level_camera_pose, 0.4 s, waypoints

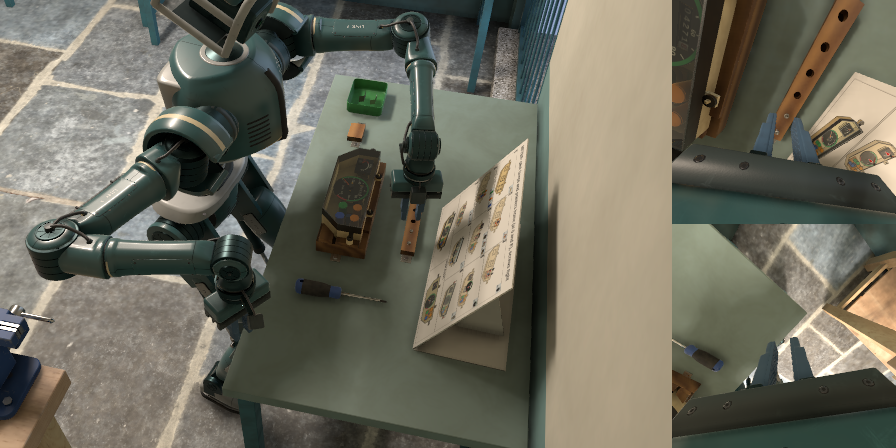R -146 1105 743, 0 100 0, -75 0 -66, 19. L 205 1185 1121, -2 100 -1, 100 2 3, 22. Base. Camera 1256, 2 74 68, 100 -3 0
R463776436500600500425500434019 L551796530498600499600502503022 B500500500

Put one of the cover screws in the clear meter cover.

L554799529498600499600502505022
